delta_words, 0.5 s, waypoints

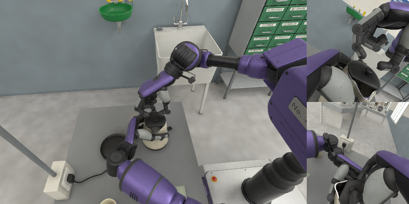R -10 701 550, 2 97 -26, -100 0 -8, 22, tips 29 48 195, 29 116 197, 11 76 129, -17 70 115, -38 68 105. L 16 804 566, 83 37 41, 44 0 -90, 119, tips 26 -4 218, 36 -147 219, 7 -151 219, -22 -156 213, -48 -157 191. Camera 938, -1 73 68, 100 2 0

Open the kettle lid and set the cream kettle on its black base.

R right 6 down 21 near 10 close 8t500506500i500496500m500500500r501500500l500499500 L left 1 up 1 tipaway 0 close 3t500501500i501504500m500499500r500500500l500499500
